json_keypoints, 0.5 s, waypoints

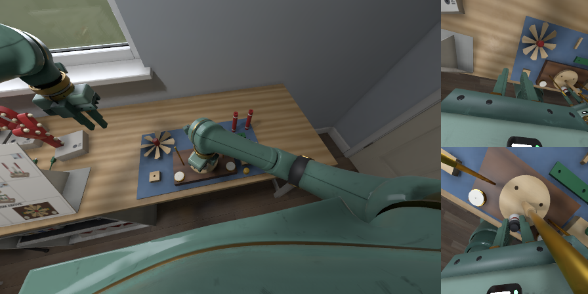R 379 -1 103, 12 12 -99, 71 -70 1, 22. L 500 298 259, 0 0 -100, 0 -100 0, 26. Base. Camera 133 -14 609, 51 -11 -85, -21 -98 0
{"right": {"points": [364.2, -15.2, 221.7, 364.3, 13.5, 103.4, 393.8, -15.8, 103.6]}, "left": {"points": [499.7, 298.0, 379.3, 499.6, 274.6, 259.4, 499.5, 320.9, 259.2]}, "base": [0.0, 0.0, 0.000]}

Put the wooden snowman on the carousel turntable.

{"right": {"points": [364.2, -14.7, 213.6, 371.8, 6.5, 95.3, 386.2, -7.7, 95.4]}, "left": {"points": [499.7, 297.9, 379.3, 499.7, 274.4, 259.4, 499.5, 320.8, 259.3]}}
